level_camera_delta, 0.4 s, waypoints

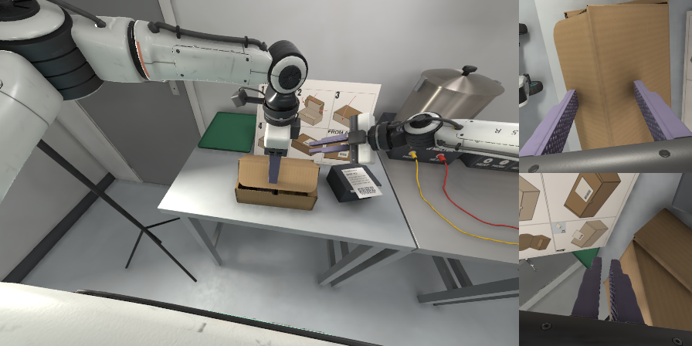R 178 369 433, -67 58 47, -2 62 -79, 12. L 42 356 334, 1 100 9, 13 -9 99, 75. Base. Head 9 49. Camera 1370, 0 75 66, 100 0 0

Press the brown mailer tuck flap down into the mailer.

R466516540454524503500 L500501501501500500499
